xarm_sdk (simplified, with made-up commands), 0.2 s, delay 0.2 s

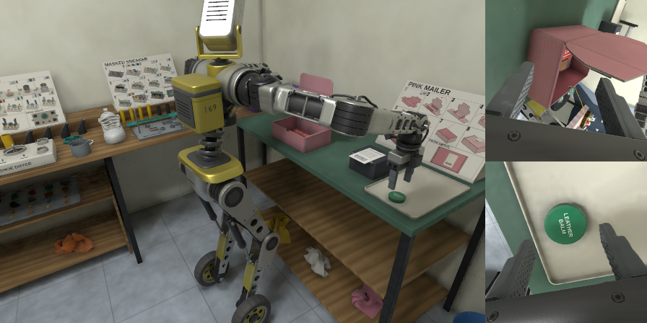R 355 -537 71, 2 1 -100, 99 -11 2, 66. L 557 252 152, -7 -87 -50, -2 -50 87, 64. Base. Camera -533 -935 642, 49 72 -48, 81 -59 -6
right.set_servo_cartesian([354.9, -537.3, 71.2, 179.1, -0.4, 83.4])
right.set_gripper_position(511)
left.set_servo_cartesian([557.3, 252.0, 152.0, 119.7, 1.0, -4.4])
left.set_gripper_position(497)
base.move(0.0, 0.0, 0.0)

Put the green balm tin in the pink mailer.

right.set_servo_cartesian([354.9, -541.3, 49.6, 179.0, -0.1, 83.5])
right.set_gripper_position(530)
left.set_servo_cartesian([557.6, 252.2, 151.7, 119.7, 1.1, -4.4])
base.move(0.1, -0.1, 0.0)
